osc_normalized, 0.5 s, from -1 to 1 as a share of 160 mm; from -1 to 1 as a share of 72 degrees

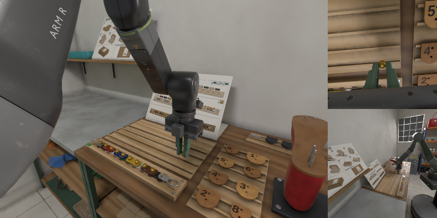R 487 -193 65, 0 0 -100, -45 -89 0, 14. Base. Camera 42 -203 381, 93 15 -35, 15 -99 -1

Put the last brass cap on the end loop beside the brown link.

[-0.450, 0.342, -0.060, -0.002, -0.002, 0.000, 0.86, 0.000, 0.000, 0.000]
